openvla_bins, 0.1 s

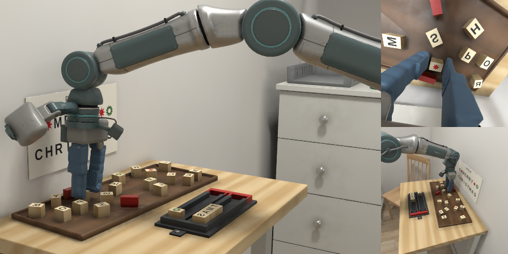R -225 132 1149, -6 99 11, -46 7 -88, 31. Camera 394, 1 -98 -20

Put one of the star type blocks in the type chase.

128 129 128 128 128 128 88
